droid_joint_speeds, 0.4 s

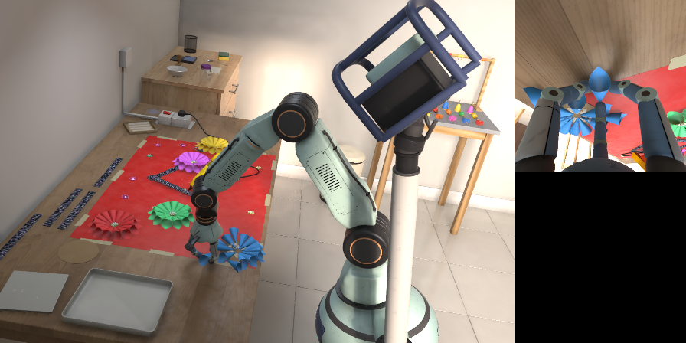R joints 9 23 115 -18 35 57, 395 -121 774, -6 -20 -98, 64 -76 11, 32, tips 0 -24 148, 19 11 146, -23 14 147. Torso joints 158. Base. Camera 218 1137 1722, 4 -89 -45, -99 -11 13

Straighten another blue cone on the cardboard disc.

[0.01, 0.00, -0.01, 0.04, 0.02, -0.04, 0.79, 0.000, 0.000, 0.000, 0.000, 0.000, 0.000, 0.000, 0.000, 0.000, 0.000, 0.000, 0.000, 0.000]
